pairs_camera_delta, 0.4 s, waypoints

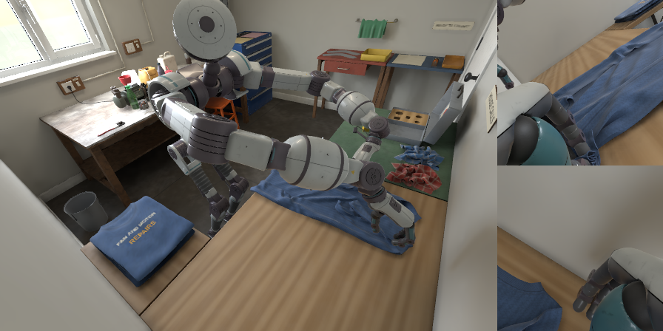R 456 223 769, 9 77 64, 79 33 -51, 40, tips 21 28 153, 30 88 155, 6 89 155. L 498 52 1099, -8 88 46, 60 -32 73, 2, tips 22 -50 151, 29 -71 153, 6 -73 154. Base. Camera 797, -8 -77 -63

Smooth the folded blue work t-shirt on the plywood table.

R: position x=+1 y=-1 z=+0 rotation rx=-0.1 ry=-0.1 rz=+0.0 thumb thumb_x=+0 thumb_y=+1 thumb_z=+0 index index_x=+0 index_y=+0 index_z=+0 middle middle_x=+0 middle_y=+0 middle_z=+0 | L: position x=+1 y=-1 z=+1 rotation rx=+0.5 ry=-0.2 rz=-0.6 grip=-2 thumb thumb_x=+0 thumb_y=-6 thumb_z=-2 index index_x=+0 index_y=+5 index_z=-2 middle middle_x=+0 middle_y=+3 middle_z=-1 | base forward=+0 left=+0 turn_left=+0.0
